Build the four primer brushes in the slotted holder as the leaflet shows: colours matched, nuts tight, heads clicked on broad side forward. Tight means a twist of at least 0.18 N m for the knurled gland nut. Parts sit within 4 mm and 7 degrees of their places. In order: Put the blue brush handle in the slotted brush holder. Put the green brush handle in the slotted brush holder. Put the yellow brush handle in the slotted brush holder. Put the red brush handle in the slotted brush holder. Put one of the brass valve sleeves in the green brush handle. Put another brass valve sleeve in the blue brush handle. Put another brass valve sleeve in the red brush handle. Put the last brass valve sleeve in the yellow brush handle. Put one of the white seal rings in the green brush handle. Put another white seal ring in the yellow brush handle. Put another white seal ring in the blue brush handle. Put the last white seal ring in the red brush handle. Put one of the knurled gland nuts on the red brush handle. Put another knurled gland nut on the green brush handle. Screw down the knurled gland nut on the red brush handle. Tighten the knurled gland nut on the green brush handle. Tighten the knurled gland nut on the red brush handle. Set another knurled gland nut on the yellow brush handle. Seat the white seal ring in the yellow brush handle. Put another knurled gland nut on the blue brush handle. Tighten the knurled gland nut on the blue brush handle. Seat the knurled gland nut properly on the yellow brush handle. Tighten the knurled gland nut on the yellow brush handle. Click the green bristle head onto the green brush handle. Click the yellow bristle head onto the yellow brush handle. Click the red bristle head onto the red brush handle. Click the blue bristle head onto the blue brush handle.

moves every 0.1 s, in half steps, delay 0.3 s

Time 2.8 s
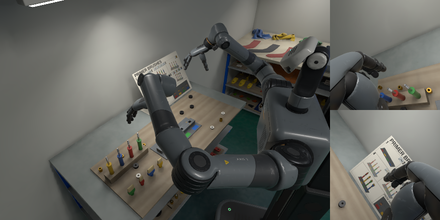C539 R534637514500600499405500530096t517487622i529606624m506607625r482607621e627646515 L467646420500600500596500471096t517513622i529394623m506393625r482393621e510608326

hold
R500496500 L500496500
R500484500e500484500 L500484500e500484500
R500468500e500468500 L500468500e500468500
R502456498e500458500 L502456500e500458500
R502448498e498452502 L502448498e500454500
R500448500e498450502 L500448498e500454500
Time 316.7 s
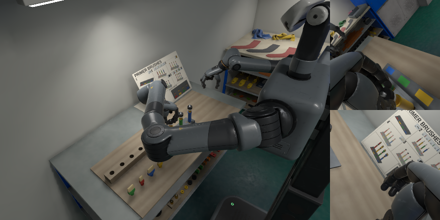C539 R558674521500600500404500527055t516510624i527582624m506582624r487540567e668637495 L494677449500600501405500470020t517472623i525436625m506435625r487458557e488615361

Lt500502500i500498500m500498500
L500500498t500502500i500498500m500497500
L498500498500502500500t500505500i501493500m500494500r500500501
Lr500501505
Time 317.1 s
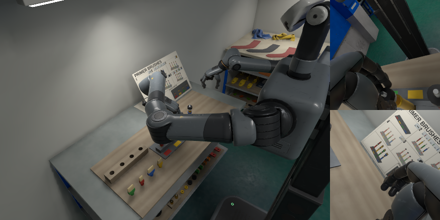C539 R558674522500600500404500527055t516510624i527582624m506582624r487540567e668637495 L495677449500600500402500519024t517474623i525435625m506434625r487459558e490615374

Lt500502500r500501506
Lt500501500r500501506
Lr500500504
L500500498500476500500r500499503e494492480
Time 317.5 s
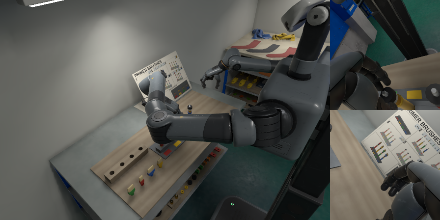C539 R558674521500600500404500527055t516510624i527582625m506582624r487540567e668637495 L495677449500600500402500520034t517478623i526428625m506428625r487460562e490615374

L500500498500436500500
L498500498500408500500
L498500498500400500500
L498498498502398498500e496486407
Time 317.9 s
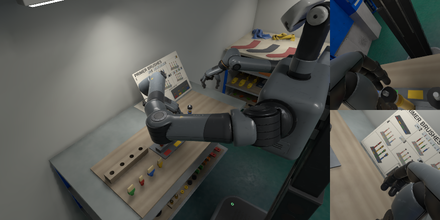C539 R558674522500600500404500527055t516510624i527582624m506582624r487540567e668637495 L495677449500600500400500498034t517479623i526428625m506428625r487460566e489614369

L500498500502398500500
L500500500500402500500
L500502500502410498500
L500500500502416500500
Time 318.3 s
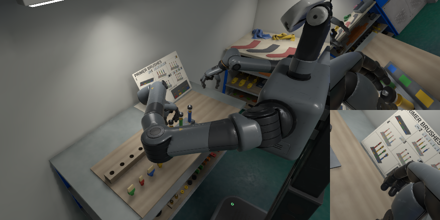C539 R558674521500600500404500527055t516510624i527582624m506582624r487540567e668637496 L494677449499600499428499430035t517479623i526428625m506428625r487459566e488611350

L504500501502420500500e512522460
L505498503502420498500e519572465
L504498503502414500500e523592478
L500498500502406502500
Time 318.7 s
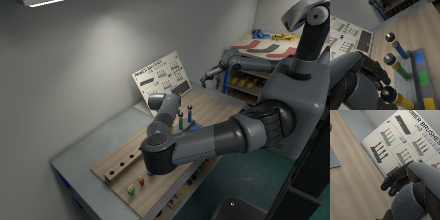C539 R558674521500600500404500527055t516510624i527582624m506582624r487540567e668637495 L494677449500600499477499403035t517479623i526428625m506428625r487459566e489608341

L500498500502400502500
L502500502500398502500
L502500502500396502500t500495500i499506500m500506500
L502500500500396502500t500489500i499511500m500511500
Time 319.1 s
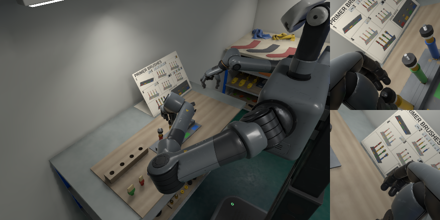C539 R558674521500600500404500527055t516510624i527582624m506582624r487540567e668637496 L494677449501600500542499409035t517479623i526428625m506428625r487459566e493624337

L500500500500398502500t500497500i500502500m500502500e518548593
L502498500498398502500t500493499i500504499m500503499r500500498
L502498500498420502500t501489497i500504498m500505497r500500497
L502500500498462502500t501488497i499506498
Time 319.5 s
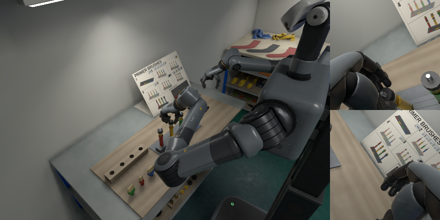C539 R558674521500600500404500527055t516510624i527582624m506582624r487540567e668637496 L495677449501600501593499464022t517473624i525434625m506434625r487459566e496638350

L500500498498514502500t502489497i499507498m500507498r500500497e492486490
L498500498500564500500m500506498r500500497
L496500497500594500500
L499500496500604500500t500489497r500500497e476448404
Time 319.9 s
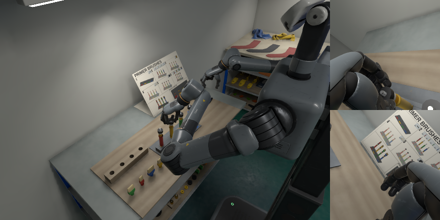C539 R558674522500600500404500527055t516510624i527582624m506582624r487540567e668637496 L495677450500600500600500502020t517471623i525435624m506434624r487459563e499643363

L500500498502606500500
L500500500502606498500
L500500500502606498500r500499497e489436441
L498500500502604498500
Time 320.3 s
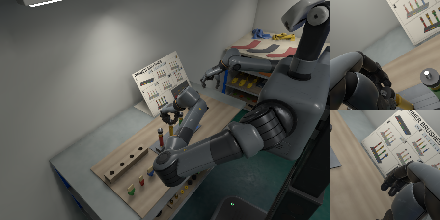C539 R558674521500600500404500527055t516510624i527582624m506582624r487540567e668637495 L495677449499600499576500435019t518471623i525435624m506435624r487459560e494633344

L496500499502598498500e484426489
L496500499502590498500
L496502499500584498500r500499499
L498500500500586498500
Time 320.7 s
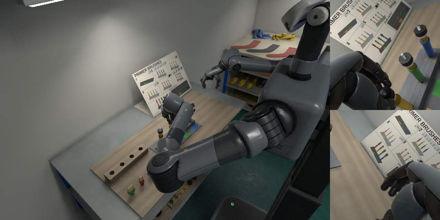C539 R558673521500600500404500527055t516510624i527582624m506582624r487540567e668637496 L495677449500600499509499400019t517471623i525435624m506435624r487458557e492618336

L500500500500588498500
L502500502502592498500
L502500500500600498500
L502500500500606500500
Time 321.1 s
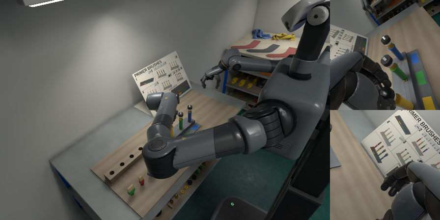C539 R558674521500600500404500527055t516510624i527582624m506582624r487540567e668637495 L494677449499600499447499415019t517471623i525435624m506435624r486457556e489613344

L504498501500606500500e502510602
L504498501500606500500t500495499i500503499m500502499
L502500500498606500500t500499500i500501500m500501500
L502498500498584500500t500501500i500499500m500499500e515494578
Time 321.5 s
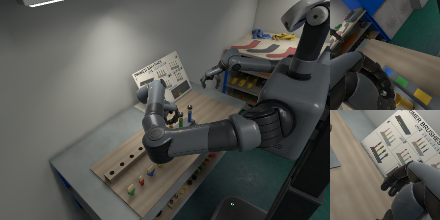C539 R558674521500600500404500527055t516510624i527582624m506582624r487540567e668637495 L494677449499600500403500475019t517471623i525435624m506435624r486457556e488617362

L502498500498542500500t500502500i500498500m500498500
Lt500502500i500498500m500497500
Lt500502500i500497500m500497500
L500500498t500503500i500497500m500497500
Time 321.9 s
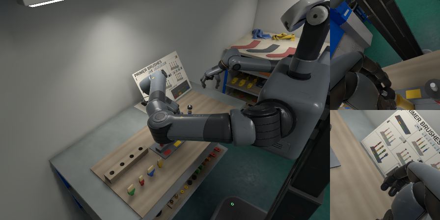C539 R558674522500600500404500527055t516510624i527582625m506582624r487540567e668637495 L495677449500600500405500531023t518473623i525433624m506434624r486457556e491616376

hold
hold
Lt500502500i500499500m500498500r500502505
L500500500500492500500i500499500r500501505
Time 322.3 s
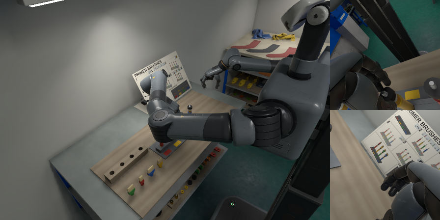C539 R558674521500600500404500527055t516510624i527582624m506582624r487540567e668637495 L495677449500600500405500532028t518475623i526430624m506431624r486457556e491616377

L500500498500456500500t499502500r500500507
L500500498500418500500i500499500r500501506e484498426
L498500500500400500500r500501505
L498498500502394498500
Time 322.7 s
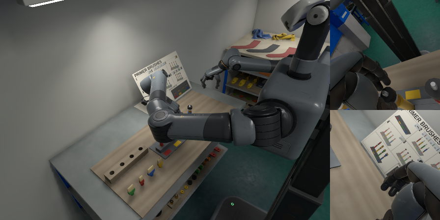C539 R558674522500600500404500527055t516510624i527582624m506582624r487540567e668637495 L495677449500600500402500518032t517477623i526429624m506428624r487459561e490617373

L500498500502394498500
L500500500500396500500r500500501e501482411
L500500500500402500500
L500500500502410500500
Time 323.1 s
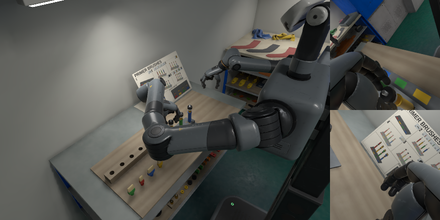C539 R558674521500600500404500527055t516510624i527582624m506582624r487540567e668637496 L494677449500600499417499445033t517478623i526428624m506428624r487460566e488616353

L502500500502414500500
L506500501502416498500e517536456
L505498503504416499500e527588467
L502500502502406500500e530598483
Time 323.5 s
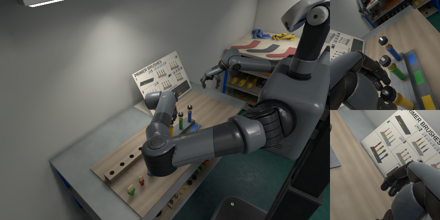C539 R558674521500600500404500527055t516510624i527582624m506582624r487540567e668637496 L494677449499600498471498404033t517478623i526428624m506428624r487460567e489612340

L500498502500398502500
L502498502500394502500
L502498502502394502500t500498500i500503500m500503500
L502500502500394502500t500492500i499508500m500508500
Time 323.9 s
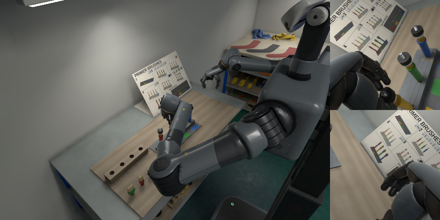C539 R558673521500600500404500527055t516510624i527582624m506582624r487540567e668637496 L494677449501600499539499408033t517478623i526428624m506428624r487460567e495629337

L502500500498394502500t500499500i500501500m500501500
L502498500498396502500t501495500i500501500m500502500r500500499
L502498500497406504500t501491498i500504499m500504499r500500497e523530592
L504500501497444504500t501486497i499507499m500507498
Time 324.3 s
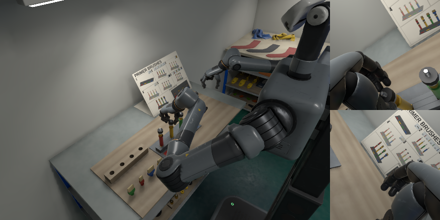C539 R558674521500600500404500527055t516510624i527582624m506582624r487540567e668637496 L495677449501600500593499463024t517474623i525433625m506433624r487460567e499643352

L502500500500490502500t500503500i500499500m500499500r500500501
L498500498500544500500t500499500i500501500m500501500r500500502e480476459
L498502498500584500500t501494499i500503499m500503499r500500499
L498500498500602500500t501488497i500506498m500505498r500500497
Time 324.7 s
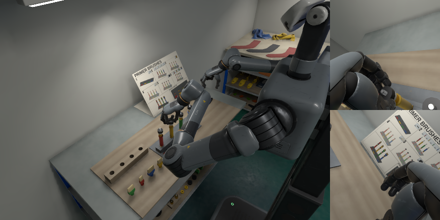C539 R558674522500600500404500527055t516510624i527582624m506582624r487540567e668637496 L495677450500600500600500504021t517471623i525433624m506434624r487460564e502647363

L500500498500604500500e480446406
L500500500502604500500i500506499m500505499r500500497
L500500500502606498500m500505499r500500497
L500500500502606498500
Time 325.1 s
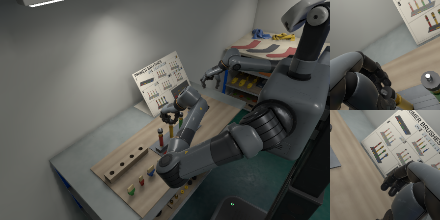C539 R558673521500600500404500527055t516510624i527582624m506582624r487540567e668637496 L495677449500600499585500448019t517470623i525434624m506435624r487460564e497640350

L498500500502602498500r500500497
L498500500500596498500e477426504
L496500499500590498500
L496500499500588498500t500490498r500499498
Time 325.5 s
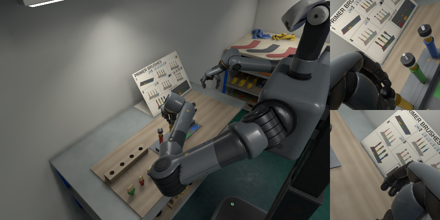C539 R558674521500600500404500527055t516510624i527582624m506582624r487540567e668637495 L495677449500600499523499403019t518470623i525434624m506435624r487460560e494627336

L500500500502590498500
L502500500502594498500
L502498500500600498500r500499499
L502498500500604500500
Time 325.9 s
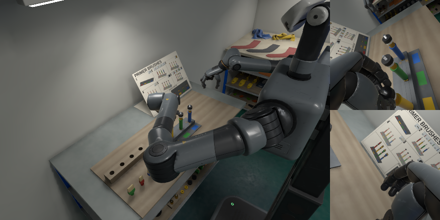C539 R558674521500600500404500527055t516510624i527582624m506582624r487540567e668637496 L494677449499600500450499414019t518470623i525434624m506435624r487459557e490616343

L502500502500604500500e501504598
L504498501498606500500t500494498i500503499m500503499
L504498501498606500500t500499500i500501500m500501500
L504498501498586500500t500501500i500499500m500499500
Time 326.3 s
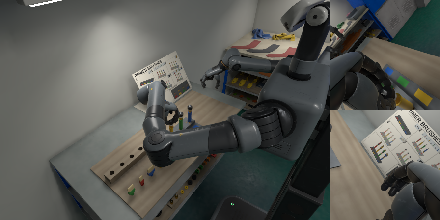C539 R558674521500600500404500527055t516510624i527582625m506582624r487540567e668637496 L494677449500600501404500471019t517470623i525434624m506435624r487458557e489619360

L502498500498544500500t500501500i500498500m500498500
Lt500502500i500498500m500497500
Lt500502500i500497500m500497500
Lt500506500i500496500m500495500r500501504
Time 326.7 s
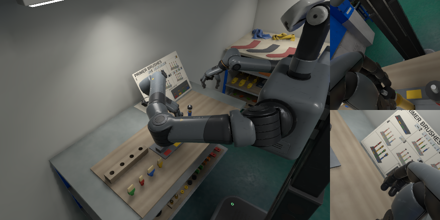C539 R558674522500600500404500527055t516510624i527582624m506582624r487540567e668637495 L495677449501600500404500529022t518472623i525432625m506434624r487458557e491619376

Lt499505500i500497500r500501505
Lr500500506
Lr500501506
L500500500500496500500r500501505
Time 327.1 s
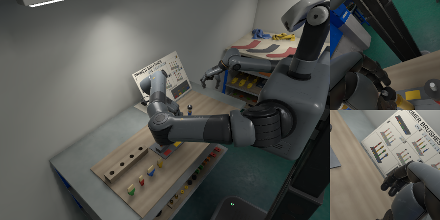C539 R558674521500600500404500527055t516510624i527582624m506582624r487540567e668637495 L495677449500600500404500529031t517477623i526428625m506429624r487459560e491619376

L500500498500462500500e490494466
L500500498500422500500
L498500498500402500500r500500501
L498500500502396500500
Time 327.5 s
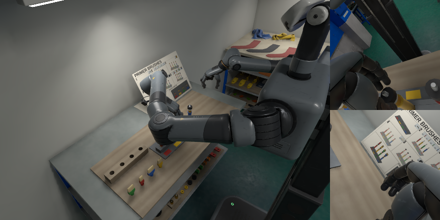C539 R558674522500600500404500527055t516510624i527582624m506582624r487540567e668637495 L495677449500600500402500518033t517478623i526428625m506428624r487460566e490618373

L498498500502394500500
L500498500500396498500e502484407
L502500502500402498500
L502502500502406500500
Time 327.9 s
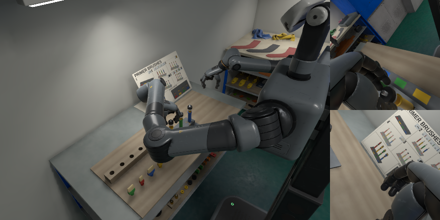C539 R558674521500600500404500527055t516510624i527582624m506582624r487540567e668637496 L494677449499600499411499454033t517478623i526428625m506428624r487460567e489619359

L502500500502410500500e511498445
L504498501502414498500e521546457
L504498503502412500500e526574471
L502500500502404502500
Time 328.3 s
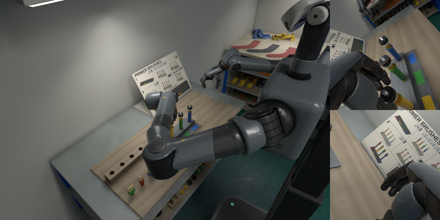C539 R558674521500600500404500527055t516510624i527582624m506582624r487540567e668637496 L494677449500600499473499404033t517478623i526428625m506428624r487460567e490616339

L502498502502398502500
L502498502502396500500
L502498502500396500500t500497500i500504500m500504500
L502500502500394502500t500491500i499509500m500509500
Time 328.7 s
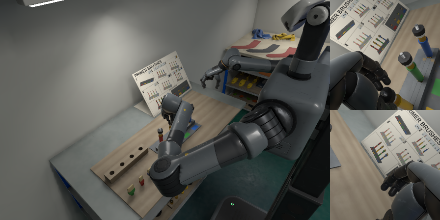C539 R558674521500600500404500527055t516510624i527582625m506582624r487540567e668637495 L494677449500600499532499405033t517478623i526428625m506428624r487460567e494627336

L500500502499394504500t500498500i500501500m500501500e518552593
L502498500498396502500i500501500m500501500
L502498500498410502500t500502500i500504500m500501500e527534591
L502500500498448502500t500497500i500503500m500503500
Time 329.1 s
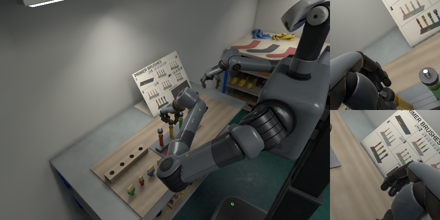C539 R558674521500600500404500527055t516510624i527582624m506582624r487540567e668637496 L495677449501600501594500465023t517473623i525434625m506434625r487460567e499643352

L500500498498494502500t501500500i500501500m500501500
L498500498500548502500i500503500m500505500
L498500498500588500500t500496499i500503499m500502499e469458418
L498500498500602500500t500491498i500506498m500504498r500500497
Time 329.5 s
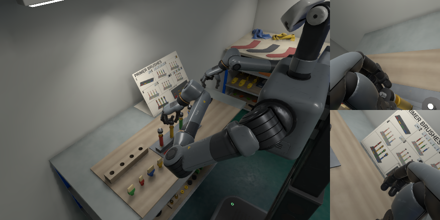C539 R558674522500600500404500527055t516510624i527582624m506582624r487540567e668637496 L495677450500600500600500505023t517474624i525435625m506434625r487460567e503648363

L500500498502604500500t501486497i500506498m500504498
L500500500502604498500m500505498r500500497e484442417
L500498500500604498500r500500497
L498498500502604498500t500489497i500505499m500506498r500500497
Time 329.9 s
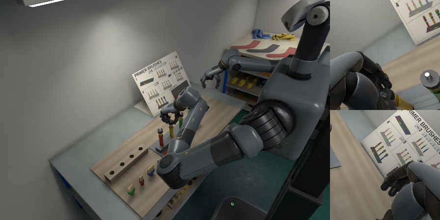C539 R558674521500600500404500527055t516510624i527582624m506582624r487540567e668637495 L495677449499600499578500437019t518472623i525438624m506436624r487460565e497638345

L496498499504590499500r500500497
L496498499504552499500r500500497
hold
Lt499493498m500505498r500499497
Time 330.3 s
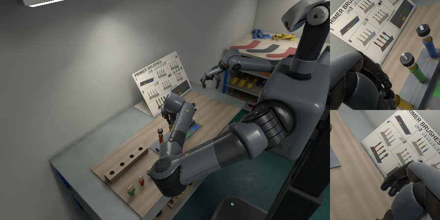C539 R558674521500600500404500527055t516510624i527582624m506582624r487540567e668637495 L494677449500600500516500401018t518471623i525437624m506436624r487460561e494625336

L502498502500500500500t499494499i500504499m500504499
hold
Lr500499499
Lt500492498i500503499
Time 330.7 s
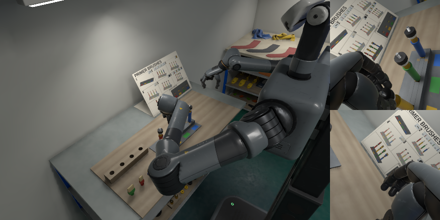C539 R558674521500600500404500527055t516510624i527582624m506582624r487540567e668637495 L494677449500600501508501400019t518472623i525438624m506436624r487459558e493624335

L500500498500512500500
L500500498498546500500
L498502498498576500500
L498500500500588500500t500492498i500504499m500505498r500499499
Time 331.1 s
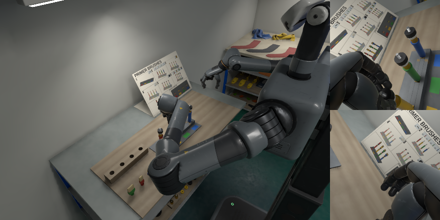C539 R558674521500600500404500527055t516510624i527582624m506582624r487540567e668637495 L494677450500600500507500400019t517472623i525438624m506436625r487458557e493624336

L498500500502592500500t500490498i500505499
L500500500500598498500t500489497m500506498
L502498500500602498500
L502498500500604500500
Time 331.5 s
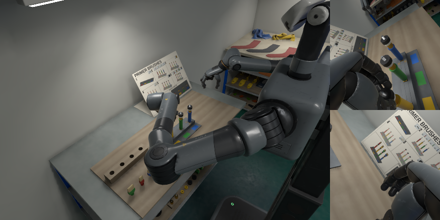C539 R558674521500600500404500527055t516510624i527582624m506582624r487540567e668637495 L494677449499600500454499411019t517472623i525437624m506436624r486457557e491619340

L502498500498606500500t500490498m500505498
L502498500498606500500t500496499i500502499m500502499e508494604
L502498500498602500500t500501500i500499500m500500499
L502498498498540500500t500501500m500499500
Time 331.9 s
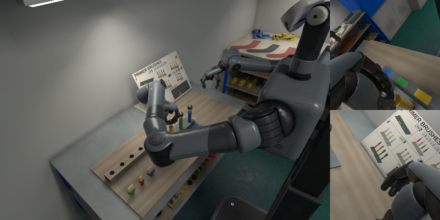C539 R558674521500600500404500527055t516510624i527582625m506582624r487540567e668637495 L494677449500600501403500477018t517472623i525437625m506436625r486457556e489621362

L500500500498456502500t500502500i500498500m500498500
L499500496500406502500t500502500i500498500m500498500e486502414
L497500495500392500500t500504500i500496500m500496500
L498500498500390498500t500505500i501493500m500494500r500502504
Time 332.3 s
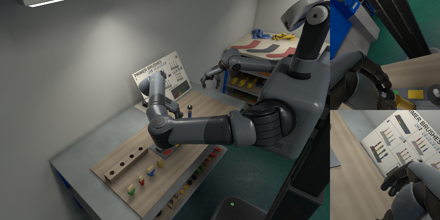C539 R558674522500600500404500527055t516510624i527582624m506582624r487540567e668637495 L495677450500600500400500502022t518474623i525436625m506434625r486457556e490621369

L500500502500390498500t499504500m500495500r500503506e503486401
L502500502500394500500t499502500r500502507
L502502500500402500500r500501506
L504502499502408500500r500500505e514512448
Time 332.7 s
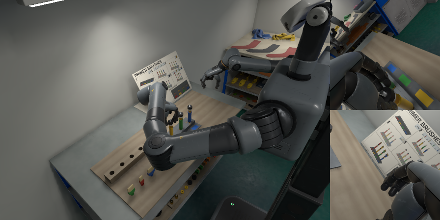C539 R558673521500600500404500527055t516510624i527582624m506582624r487540567e668637496 L494677449500600499430499429033t517478623i526430624m506428625r487459559e489619348

L504500501502410500500
L502498500502408500500
L502500502502402500500
L504500503502394500500
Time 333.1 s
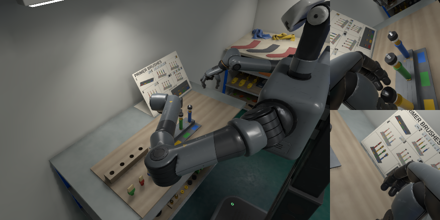C539 R558674521500600500404500527055t516510624i527582625m506582624r487540567e668637495 L494677449500600499493499400034t517479623i526428624m506428624r487460566e492620337

L502500502500390502500
L502498502500390502500
L502500502500390502500
L502500500499394504500e522552596
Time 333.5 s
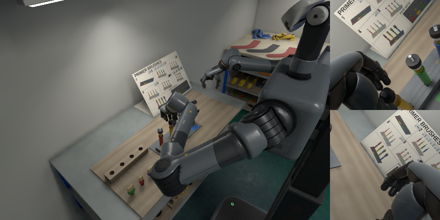C539 R558674521500600500404500527055t516510624i527582624m506582624r487540567e668637495 L495677449501600500564499423034t517479623i526428624m506428624r487460566e495633341

L502498500497430504500
hold
hold
hold
